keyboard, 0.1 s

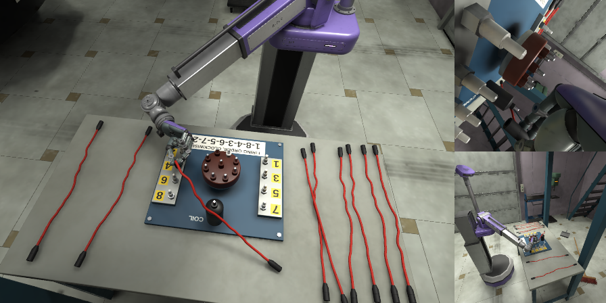R -132 694 447, -3 8 -100, 100 -1 -3, 7, tips 16 28 124, 25 51 120, 6 49 124, -8 29 64, -17 31 56. Base. Camera 823, 2 82 57, 100 -2 0

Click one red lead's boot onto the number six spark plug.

> a4 f7 s3 x7 thumb 0 -3 3 index 0 2 0 middle 0 2 0
